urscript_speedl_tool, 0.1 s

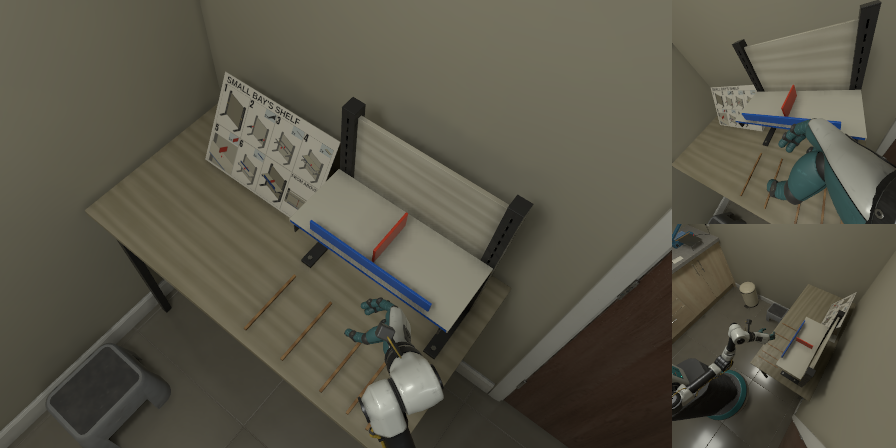R 63 1031 399, -69 64 35, 55 14 82, 50, tips 15 14 125, 24 79 125, 6 80 125, -10 40 66, -21 39 60. Base. Camera 1410, 1 86 52, 100 -2 0

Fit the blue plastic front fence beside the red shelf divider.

halt
